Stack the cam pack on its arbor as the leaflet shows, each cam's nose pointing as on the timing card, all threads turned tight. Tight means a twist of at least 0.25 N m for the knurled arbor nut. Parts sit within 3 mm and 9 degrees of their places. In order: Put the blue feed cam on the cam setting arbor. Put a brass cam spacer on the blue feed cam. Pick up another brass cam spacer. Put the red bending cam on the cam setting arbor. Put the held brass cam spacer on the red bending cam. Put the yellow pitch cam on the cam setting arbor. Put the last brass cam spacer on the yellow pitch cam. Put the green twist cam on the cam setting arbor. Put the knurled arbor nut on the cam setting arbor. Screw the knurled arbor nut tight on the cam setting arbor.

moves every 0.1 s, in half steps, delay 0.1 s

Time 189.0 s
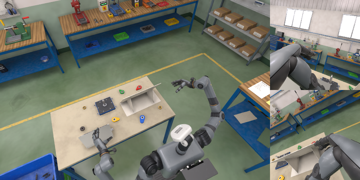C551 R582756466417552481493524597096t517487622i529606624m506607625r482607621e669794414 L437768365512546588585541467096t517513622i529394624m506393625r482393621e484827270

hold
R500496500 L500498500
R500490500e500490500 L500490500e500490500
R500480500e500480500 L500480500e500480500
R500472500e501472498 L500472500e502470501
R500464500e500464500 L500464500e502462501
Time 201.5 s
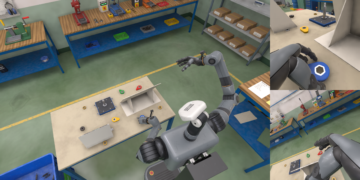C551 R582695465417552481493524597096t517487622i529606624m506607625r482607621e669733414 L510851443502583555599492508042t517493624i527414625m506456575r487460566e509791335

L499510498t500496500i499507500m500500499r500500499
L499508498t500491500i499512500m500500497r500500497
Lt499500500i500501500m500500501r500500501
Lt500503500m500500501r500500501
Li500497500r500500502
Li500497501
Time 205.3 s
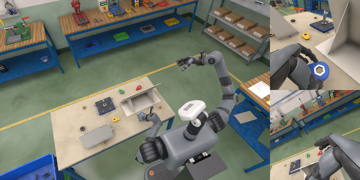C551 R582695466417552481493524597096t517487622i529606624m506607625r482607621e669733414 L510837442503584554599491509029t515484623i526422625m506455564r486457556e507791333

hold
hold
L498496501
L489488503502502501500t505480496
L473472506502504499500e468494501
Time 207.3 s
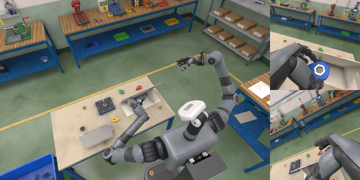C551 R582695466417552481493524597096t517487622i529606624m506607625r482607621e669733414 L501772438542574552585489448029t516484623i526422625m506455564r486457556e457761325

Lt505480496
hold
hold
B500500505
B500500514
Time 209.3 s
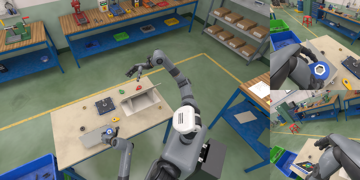C551 R489695437447552433433524571096t517487622i529606624m506607625r482607621e594732452 L445771365500574567599489513029t517484623i526422625m506455564r486457556e480761252

B500500567
L502498501 B500500561
B500500554
R504500501 B500500546
R503500503 B500500537
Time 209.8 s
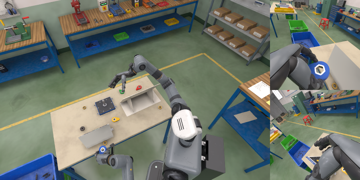C551 R465695414464552422419524553096t517487622i529606624m506607625r482607621e562732452 L439772333484574565593489535029t517484623i526422625m506455564r486457556e500761231

L501498502 B500500527
R503498503 B500500517
R505498504 L503498505 B500500507
B502500498
L502496501 B508500488
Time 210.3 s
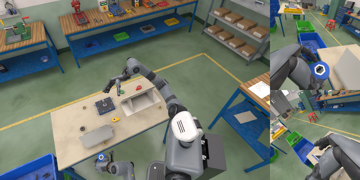C551 R459695406470552420415524547096t517487622i529606624m506607625r482607621e550732451 L438772323479574564590489542029t517484623i526422625m506455564r486457556e508761225

R499502502 B514500477
R494504505 L495500503 B520499467
B527499458
B533499451
R498502506 L499500504 B537498444
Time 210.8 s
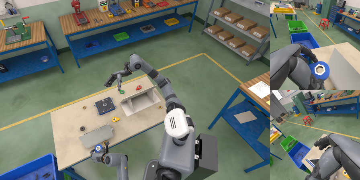C551 R459694420461552424421524556096t517487622i529606624m506607625r482607621e554733454 L429771341486574566594489532029t517484623i526422625m506455564r486457556e491761234

L499500502500502500500 B541498436
L501498502 B545497431
R503500503 L501498502 B548497427
B551496422
B552496421
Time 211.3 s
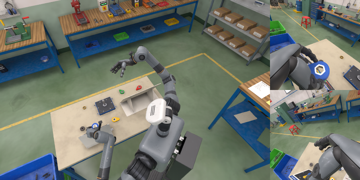C551 R465694454443552436438524574096t517487622i529606624m506607625r482607621e565733463 L416772385504574567599489506029t517484623i526422625m506455564r486457556e450761264

B553496420
B553496421
B552496421
Lt503480497 B550496424
B548496428
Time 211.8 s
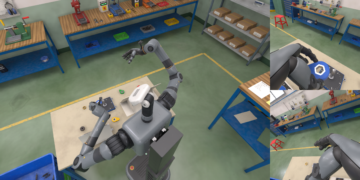C551 R483695491427552456463524590096t517487622i529606624m506607625r482607621e580733469 L415772440524574562596489476029t517484623i526422625m506455564r486457556e411761314

B545497434
B541497440
B537498447
B532498453
B526498462
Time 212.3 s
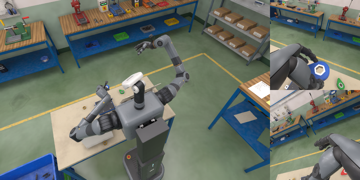C551 R504695516418552474485524596096t517487622i529606623m506607625r482607621e594733471 L426772482538574555588489454029t516484624i526422625m506455564r486457556e392761362

R500498494 B519499470
L500496494 B513499481
B507499490
R498496493 L497496491
L498496493
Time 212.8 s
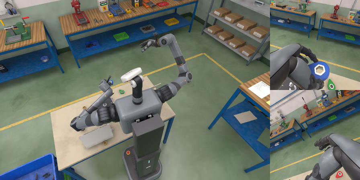C551 R512695523417552481493524597096t517487622i529606623m506607625r482607621e599733471 L432772496542574552584489447029t516484624i526422625m506455564r486457556e387761382

hold
hold
R501500502 L502498501500498500500
hold
hold
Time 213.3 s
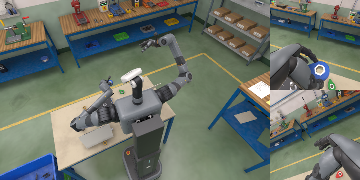C551 R512695523417552481493524597096t517487622i529606623m506607625r482607621e599732471 L432772495542574552584489448029t516484624i526422625m506455564r486457556e387761382

hold
L491498510498508501500 B500500500
L481500521496516501500
L471504533494524500500
L463506539491530502500
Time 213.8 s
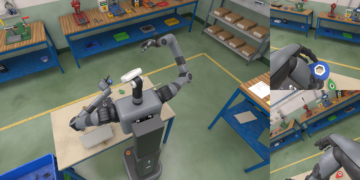C551 R512695523417552481493524597096t517487622i529606623m506607625r482607621e599732471 L429772498546576547580488441029t516485624i526422625m506455564r486457556e386760383

L459506538493534502500
L459508533493534502500
L458512523493534502500
L459516513495536503500e484462506
L461524499497536503500
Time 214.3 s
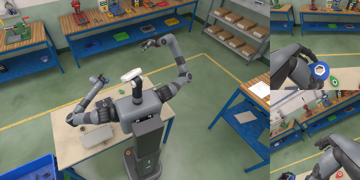C551 R512695523417552481493524597096t517487622i529606623m506607625r482607621e599732471 L419776506556579525558484420029t516485624i526422625m506455564r486457556e382751387

L462530488499536504500
L466534481499536504500
L469536478501536504500
L474542475502534507500
L478544475502534507500
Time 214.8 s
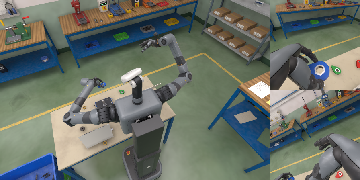C551 R512695523417552481493524597096t517487622i529606623m506607625r482607621e599732471 L410785502557582505529485405029t516484624i526422625m506455564r486457556e379745385

L483548474502536507500
L485550473504536507500
L485550475504536507500
L482548476504536507500
L481546480504536507500
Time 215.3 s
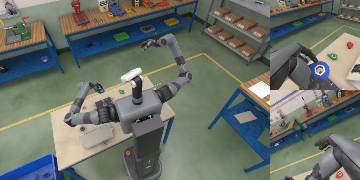C551 R512695523417552481493524597096t517487622i529606623m506607625r482607621e599732471 L405799494551586489497489401029t516485624i526422625m506455564r486457556e380748385

L480546482504534507500
L479542485505532506500
L481538488503530505500
L484528491501526502500
L488518492501518502500
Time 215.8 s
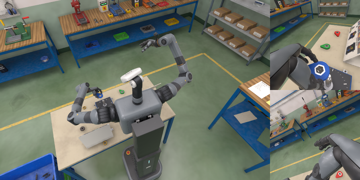C551 R512695523417552481493524597096t517487622i529606623m506607625r482607621e599732471 L399812490541588478468492406029t516485624i526422625m506455564r486457556e383752391

L493508496501508502500
hold
hold
hold
hold
hold
